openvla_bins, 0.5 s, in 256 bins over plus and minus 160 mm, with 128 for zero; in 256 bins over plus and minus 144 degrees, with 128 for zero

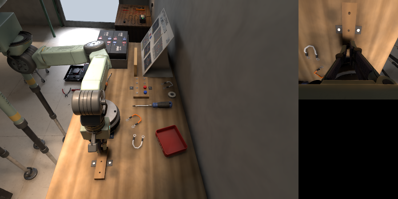R -181 176 617, -7 68 73, -99 2 -11, 8. Camera 636, 7 -68 -73

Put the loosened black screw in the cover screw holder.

127 135 135 128 128 128 11
